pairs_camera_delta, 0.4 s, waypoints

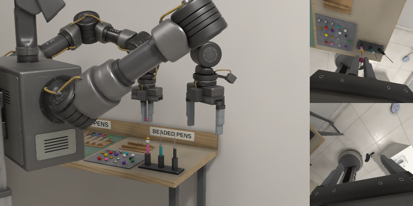R 142 66 1391, 1 98 21, 59 17 -79, 110. L -28 58 1829, 1 98 21, 88 9 -46, 14. Camera 640, -1 -98 -21

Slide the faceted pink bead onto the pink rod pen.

R: position x=+0 y=+0 z=+0 rotation rx=+0.0 ry=-0.1 rz=+0.0 | L: position x=+1 y=+19 z=+3 rotation rx=+0.0 ry=+0.1 rz=+0.2 grip=-2
